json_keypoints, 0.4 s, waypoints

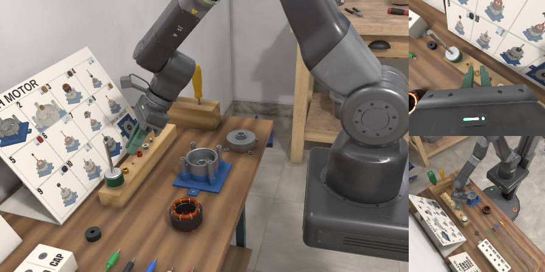R 591 -7 92, 49 35 -80, 57 -82 0, 15. Camera 178 674 579, 27 -81 -52, -96 -27 -7
{"arm": {"points": [532.6, -48.8, 187.8, 581.5, 6.8, 91.7, 601.3, -21.5, 91.6]}}

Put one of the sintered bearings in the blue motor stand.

{"arm": {"points": [387.0, -71.4, 203.4, 444.9, -27.3, 107.5, 454.8, -44.7, 107.5]}}
